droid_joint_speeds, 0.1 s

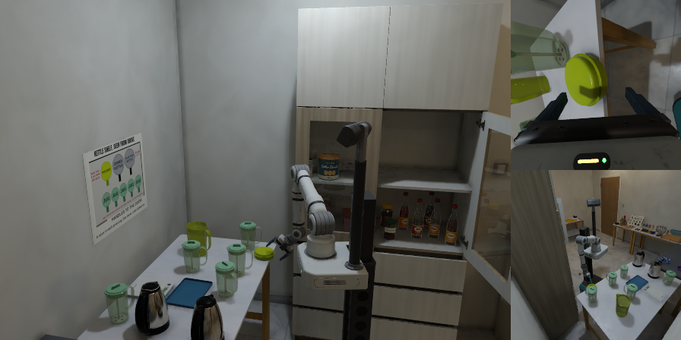R joints 80 61 125 -49 -48 -104, 266 -433 49, 63 -32 -71, -69 19 -70, 110. Torso joints 600. Base. Camera 434 1971 1255, -2 -96 -27, -100 2 -1

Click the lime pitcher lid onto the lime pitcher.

[-0.43, -0.31, 0.01, 0.69, 0.91, -0.14, 0.00, 0.000, 0.000, 0.000, 0.00]
